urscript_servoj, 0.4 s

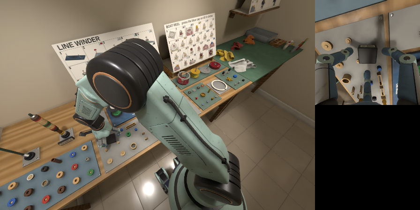R joints -35 31 104 -8 38 84, 384 284 41, 0 0 -100, 73 -68 0, 78, tips 0 -47 147, 40 23 147, -41 23 147. Torso joints 246. Base. Camera 37 171 669, 50 -32 -80, -53 -85 0
servoj([-0.6068, 0.5395, 1.8110, -0.1464, 0.6660, 1.4658])
rq_move(116)
set_thumb([0.000, -0.047, 0.147])
set_index([0.040, 0.023, 0.147])
set_middle([-0.041, 0.023, 0.147])
set_torso([0.246])
set_base([0.000, 0.000, 0.0000])

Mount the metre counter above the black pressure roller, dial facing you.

servoj([-0.6048, 0.5556, 1.8143, -0.1493, 0.6430, 1.4763])
rq_move(155)
set_thumb([0.000, -0.035, 0.147])
set_index([0.030, 0.017, 0.147])
set_middle([-0.031, 0.017, 0.147])
